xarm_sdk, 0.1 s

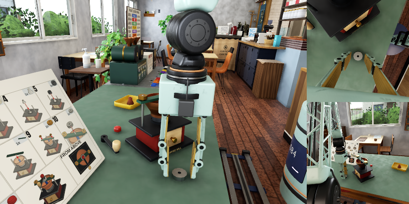R 513 202 34, -1 0 -100, -99 -10 1, 58. Camera 503 674 380, 17 -93 -34, -98 -19 2
arm.set_servo_cartesian([512.6, 201.6, 33.7, 179.7, -0.1, -84.1])
arm.set_gripper_position(280)

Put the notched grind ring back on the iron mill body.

arm.set_servo_cartesian([512.1, 200.8, 27.7, 180.0, 0.0, -84.0])
